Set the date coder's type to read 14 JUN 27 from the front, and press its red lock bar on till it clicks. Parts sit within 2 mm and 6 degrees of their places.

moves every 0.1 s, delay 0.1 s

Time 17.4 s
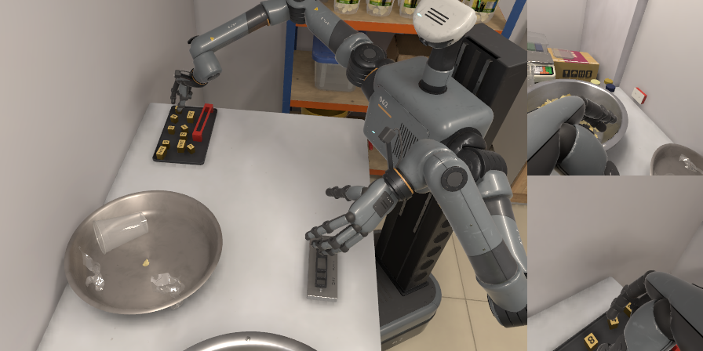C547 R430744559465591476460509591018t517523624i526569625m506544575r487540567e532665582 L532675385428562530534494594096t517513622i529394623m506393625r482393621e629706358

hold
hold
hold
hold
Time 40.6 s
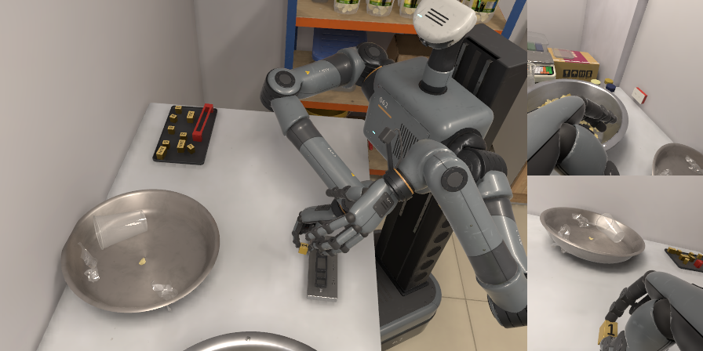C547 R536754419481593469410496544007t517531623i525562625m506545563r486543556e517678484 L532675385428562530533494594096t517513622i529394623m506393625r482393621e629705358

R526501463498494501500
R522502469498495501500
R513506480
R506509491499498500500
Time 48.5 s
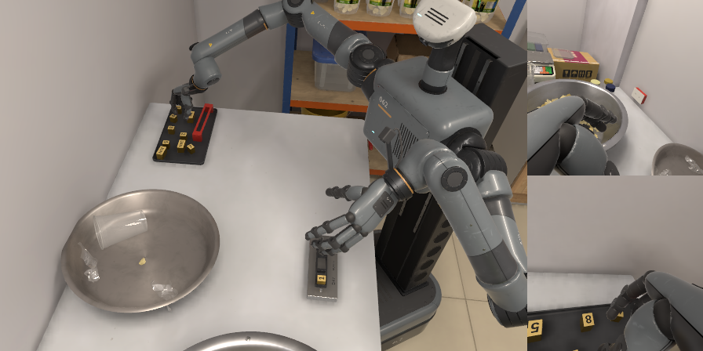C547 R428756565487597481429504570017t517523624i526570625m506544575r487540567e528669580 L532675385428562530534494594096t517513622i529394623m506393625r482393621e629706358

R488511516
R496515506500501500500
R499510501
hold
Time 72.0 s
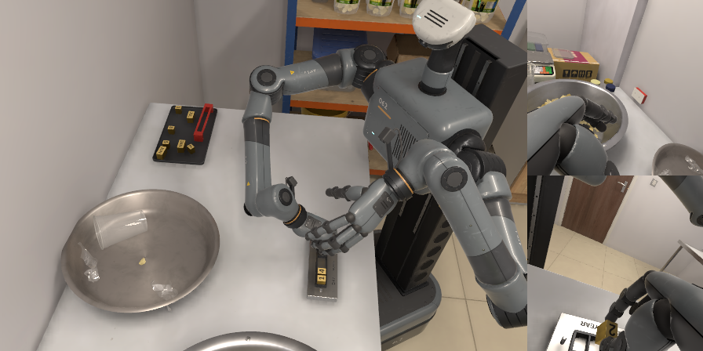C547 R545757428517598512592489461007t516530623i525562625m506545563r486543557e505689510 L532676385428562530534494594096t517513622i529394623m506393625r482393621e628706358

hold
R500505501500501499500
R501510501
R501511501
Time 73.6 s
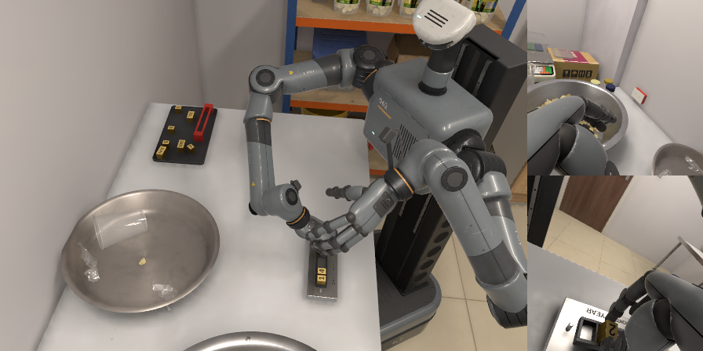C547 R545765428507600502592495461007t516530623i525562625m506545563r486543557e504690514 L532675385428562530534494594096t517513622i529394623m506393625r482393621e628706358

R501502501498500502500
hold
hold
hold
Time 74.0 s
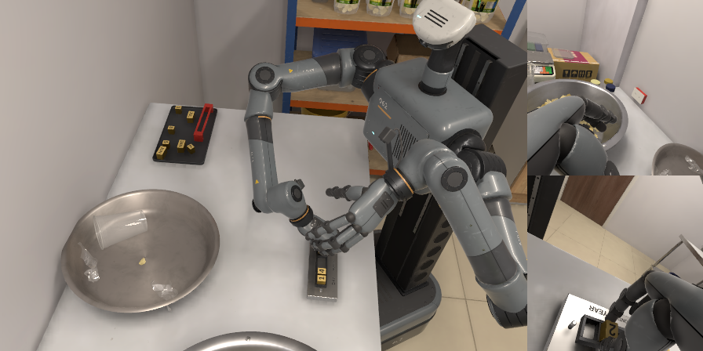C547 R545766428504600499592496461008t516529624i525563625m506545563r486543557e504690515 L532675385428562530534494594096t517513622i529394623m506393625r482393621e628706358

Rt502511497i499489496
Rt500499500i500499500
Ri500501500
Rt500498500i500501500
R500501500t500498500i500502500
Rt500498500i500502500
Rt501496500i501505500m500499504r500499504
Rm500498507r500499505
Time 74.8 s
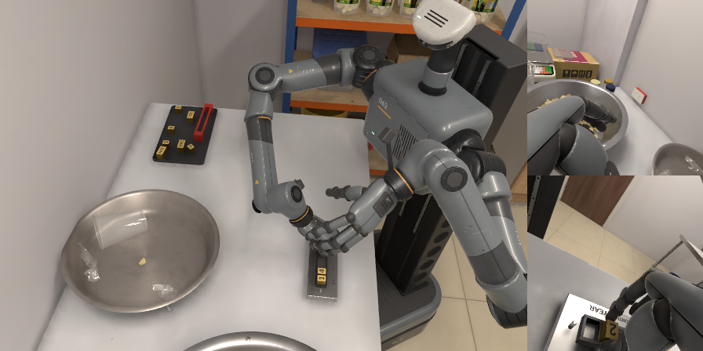C547 R545766428504600499592496461011t516527624i525565625m506545563r486543557e504690515 L532676385428562530534494594096t517513622i529394623m506393625r482393621e628706358

Ri500503500m500499508r500499505
Rm500500507r500499505
R500494500m500501505r500499505
R500485500r500499504
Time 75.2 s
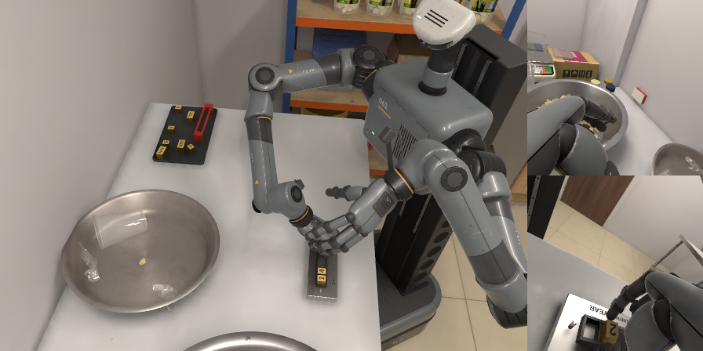C547 R546766428504600499592496461016t517524624i525569625m506543572r487541563e504690515 L532675385428562530534494594096t517513622i529394623m506393625r482393621e628706358

R497477503500498500500m500500502
R491472509501494500500
R483476516501489500500
R477487522501484500500
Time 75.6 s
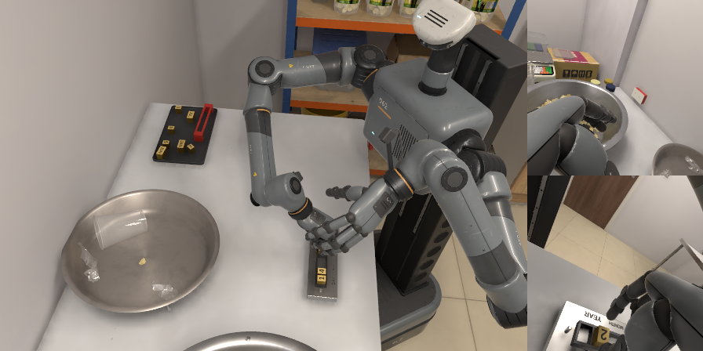C547 R543756431504600500594496466016t517524624i525569625m506544575r487540566e503684518 L532675385427562530534494594096t517513622i529394623m506393625r482393621e628706358

R474496526502482500500
R473500527503481500500
R473501527503481500500
R472501527503481501500
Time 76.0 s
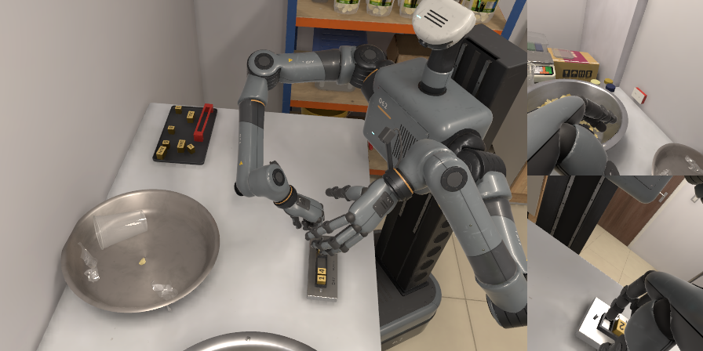C547 R532754442503600503600497493016t517524624i525569625m506544575r487540566e503683521 L532676385428562530534494594096t517513622i529394623m506393625r482393621e628706358

R472502528502481501500
R473502528502481501500
R473502528503481501500
R472501528503481501500
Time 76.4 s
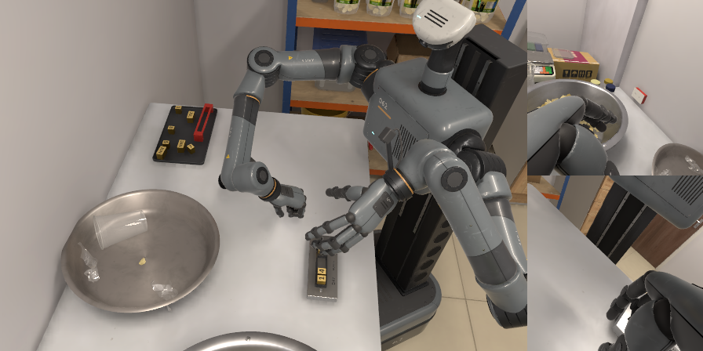C547 R520754454501600506598498520016t517524624i525569625m506544575r487540566e503682524 L532675385428562530534494594096t517513622i529394623m506393625r482393621e628706358

R472501528502481501500
R472501528502481502500
R473501528502481502500
R473501527502480502500
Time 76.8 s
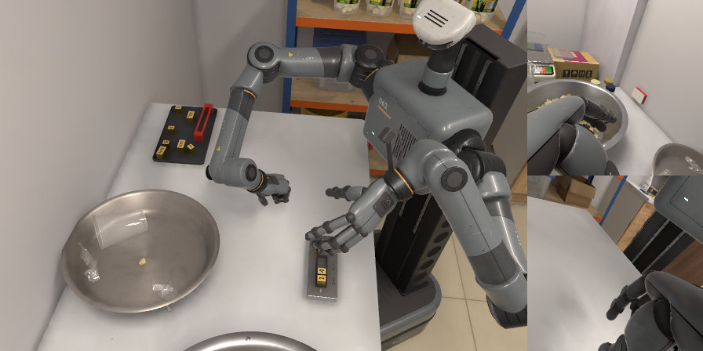C547 R508754466497600508588499547016t517524624i525569625m506544575r487540566e503679526 L532675385428562530534494594096t517513622i529394623m506393625r482393621e628706358

R473501527502480502500
R472501528502481502500
R473501528501481502500
R473501529501481502500
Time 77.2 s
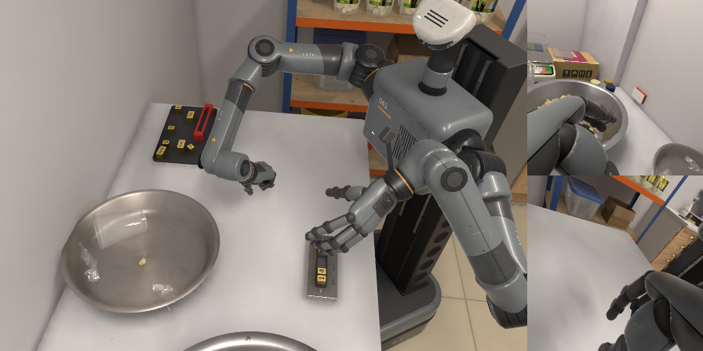C547 R496754477493599508572499570016t517524624i525569625m506544575r487540566e503676531 L532676385428562530534494594096t517513622i529394623m506393625r482393621e628706358

R473501528501481502500
R473501528501481502500
R473500528501481502500
R473500528501481502500e504487516
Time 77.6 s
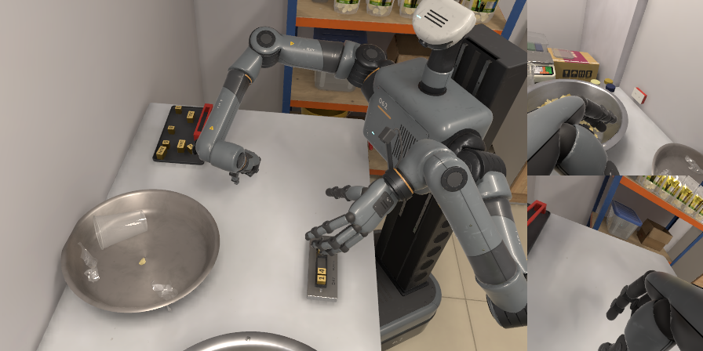C547 R485755488489599506552501585016t517524624i525569625m506544575r487540566e504673535 L532675385428562530534494594096t517513622i529394623m506393625r482393621e628706358

R473501528500481502500
R473501528500481502500
R474501528500481503500
R473500528500482503500
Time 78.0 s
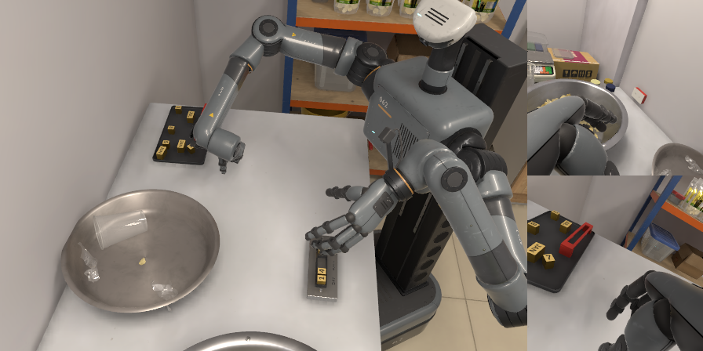C547 R472755501484599502522502598016t517524624i525569625m506544575r487540566e507668545 L532676385428562530534494594096t517513622i529394623m506393625r482393621e629706358

R473500528500482502500
R473500528500481502500
R474500528500481502500
R473500528499482502500
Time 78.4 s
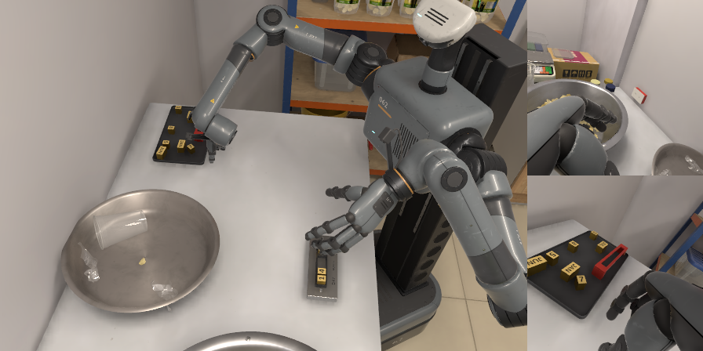C547 R460755513482598497494502600016t517524624i525569625m506544575r487540566e511666555 L532676385428562530534494594096t517513622i529394623m506393625r482393621e629706358

R473501528499482502500
R474501528499482502500
R476502526499483502500
R479505522499485501500
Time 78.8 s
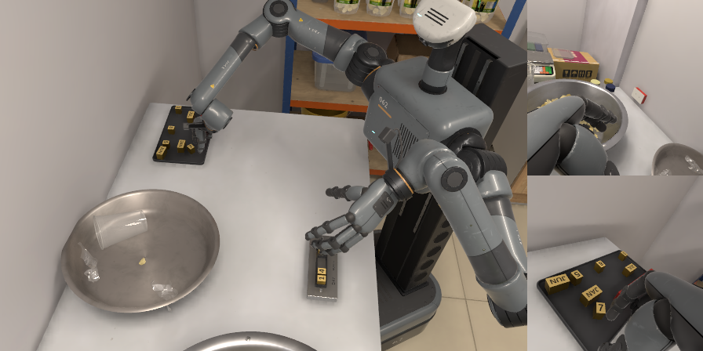C547 R448756525481598490467503594016t517524624i525569625m506544575r487540566e516665565 L532675385428562530534494594096t517513622i529394623m506393625r482393621e629706358

R486510516499490501500
R493514508500495501500
R498513502
Re498498496
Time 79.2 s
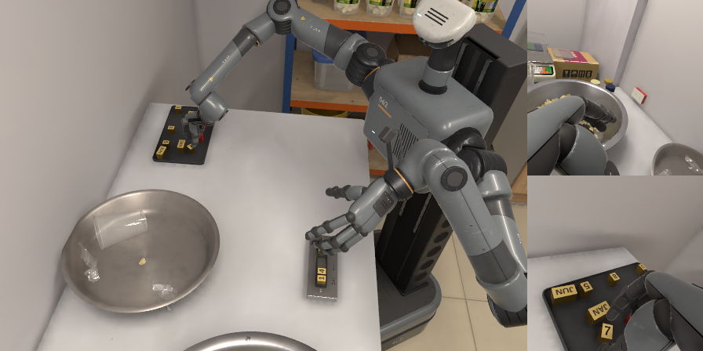C547 R443761531482598488455503589016t517524624i525569625m506544575r487540566e517667566 L532675386428562530534494594096t517513622i529394623m506393625r482393621e629706358

hold
hold
hold
R499504505499501500500
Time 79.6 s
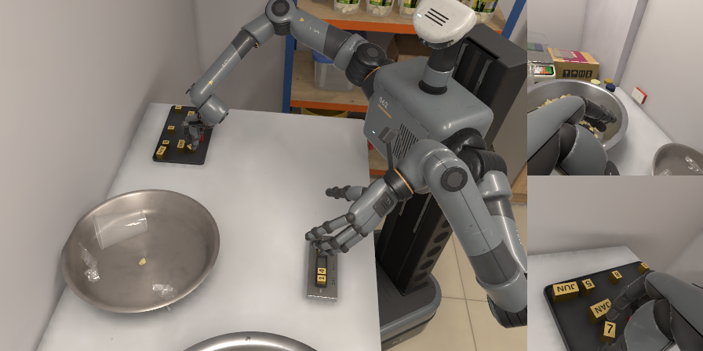C547 R443761530481597487455503589016t517524624i525569625m506544575r487540566e516666566 L532675385428562530534494594096t517513622i529394623m506393625r482393621e629706358

R498508510
R498512511499500500500
R499513510
R500513506
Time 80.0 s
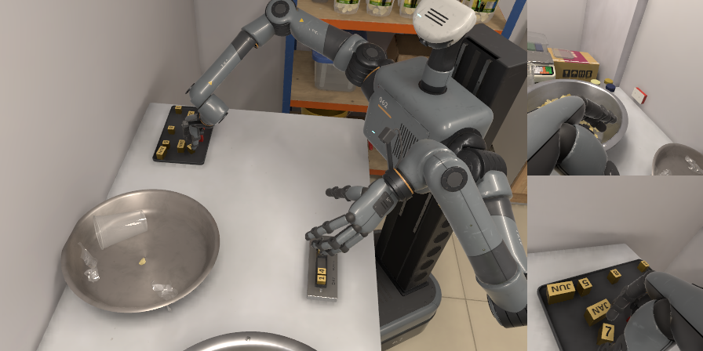C547 R442765534481597486456504590016t517524624i525569625m506544575r487540566e517668566 L532675385428562530534494594096t517513622i529394623m506393625r482393621e629706358

R500513502
R500510500
R500507500
hold
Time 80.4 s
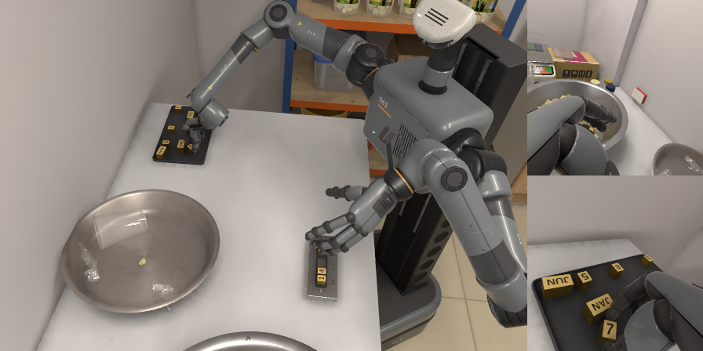C547 R442770535481597486456504590016t517524624i525569625m506544575r487540566e515670565 L532676385428562530534494594096t517513622i529394623m506393625r482393621e629706358

hold
Rt500503500i499496500
Rt500505500i499494500
Rt500505500
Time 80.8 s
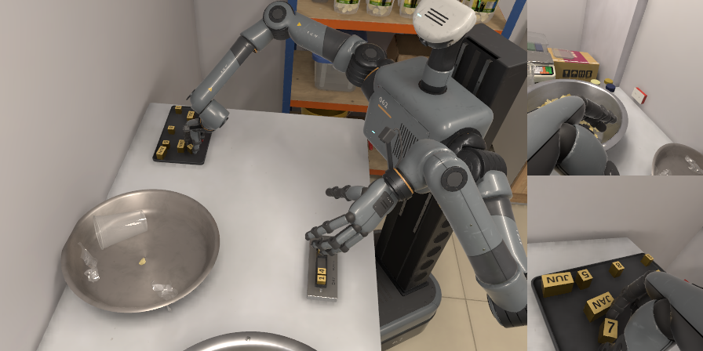C547 R442771535481597486456504590015t517524624i525568625m506544575r487540566e515670565 L532675385428562530534494594096t517513622i529394623m506393625r482393621e629706358

Rt500504500i500499500
Rt500504500
Rt501503499i500494498
Rt501510497i499486496m500500498r500500498
Rt502517494i498479492m500500497r500500497
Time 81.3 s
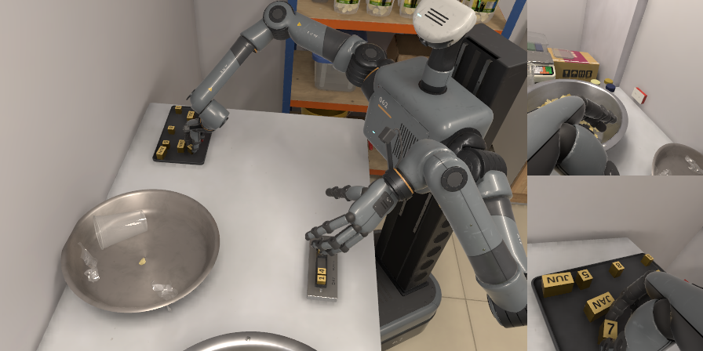C547 R442771535481597486456504590008t517529624i525564625m506544575r487540566e515670565 L532676385428562530534494594096t517513622i529394623m506393625r482393621e629706358

Rt502520493i498480492
Rt503521493m500500497r500500497
Rm500500497r500500497
Rt505519494m500500497
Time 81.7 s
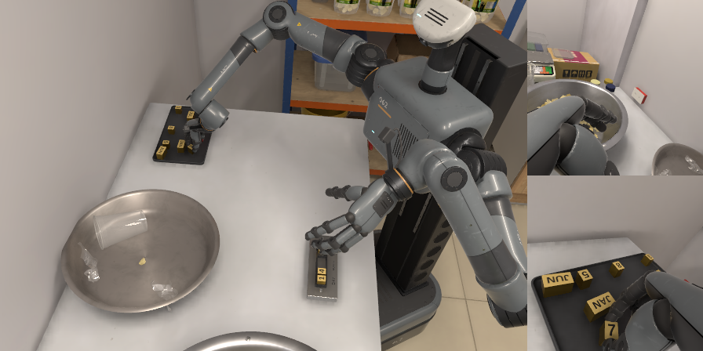C547 R442771535481597486456504590006t514531623i525561625m506544571r487540563e515670565 L532676385428562530534494594096t517513622i529394623m506393625r482393621e629706358

Rt506519494m500500497r500500497
R500498500
R500491500m500500497r500501497
R500481499
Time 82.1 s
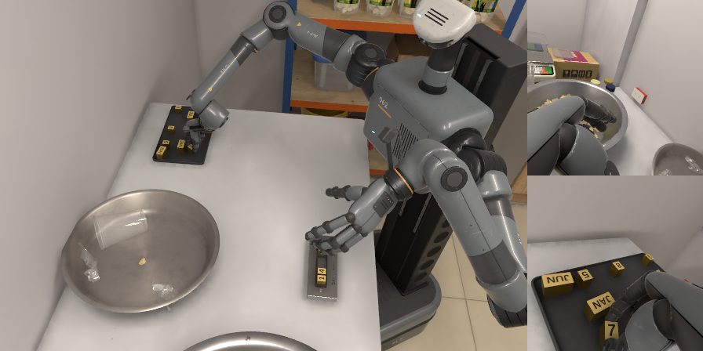C547 R442770535481597486456504590006t514531623i525561625m506544568r487541559e516669566 L532676385428562530534494594096t517513622i529394623m506393625r482393621e629706358

R503471498t506519494m500500497r500501498
R507466494500499501500
R518473483500497501500
R528483472500494501500m500501499r500501499
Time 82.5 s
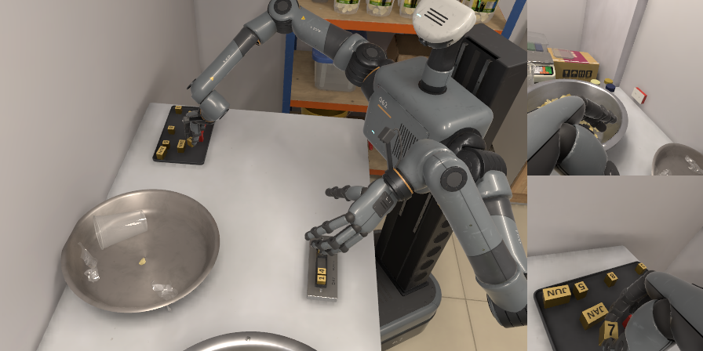C547 R444758533480597486455504589006t515530623i525561625m506544565r487542557e520664570 L532675385428562530534494594096t517513622i529394623m506393625r482393621e629706358

R534492466500493501500
R537497464500493502500
R538500464500493502500e497496495
R538500464499492501500e494495489
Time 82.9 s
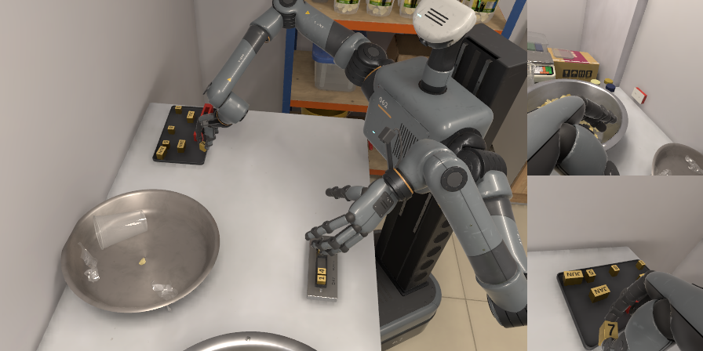C547 R460755518479596484446502584006t515530623i525561625m506545564r486543556e521662570 L532676385428562530534494594096t517513622i529394623m506393625r482393621e629706358

R538500464499492501500
R538500464500493501500
R537499464500493501500
R537499464499492502500
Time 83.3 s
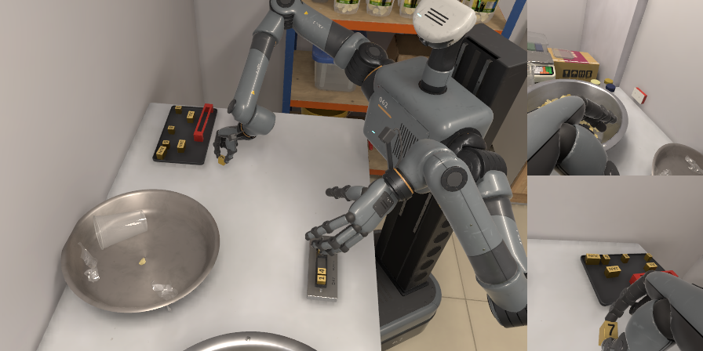C547 R476755503479596481436501577006t515530623i525561625m506545564r486543556e517661563 L532675385428562530534494594096t517513622i529394623m506393625r482393621e629706358

R537500464499492502500
R538500464499493501500e484500468
R538500464499493501500
R538499464499492501500
